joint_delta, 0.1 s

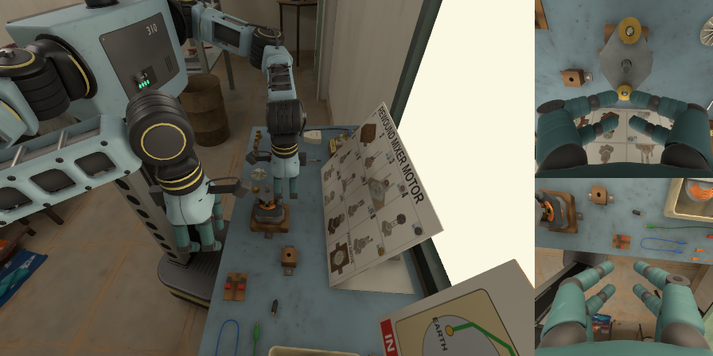R joints 74 75 -71 121 -92 95 -66, 403 -298 251, 0 0 -100, 37 -93 1, 24, tips 19 -20 131, 19 20 131, -19 21 131, -19 -20 131. L joints 75 1 -90 69 76 -84 -4, 472 -59 136, 0 0 -100, -29 96 0, 11, tips 18 14 109, 19 -14 109, -19 -14 109, -19 14 109. Torso joints 777. Base. Camera 611 -478 619, -29 65 -70, 94 34 -7

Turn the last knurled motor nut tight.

R499500500500499499500499t500500499i500500499m500501500r500500500 L482528519544477484897502t500500500i500499500m500500500r500500500 B500500500
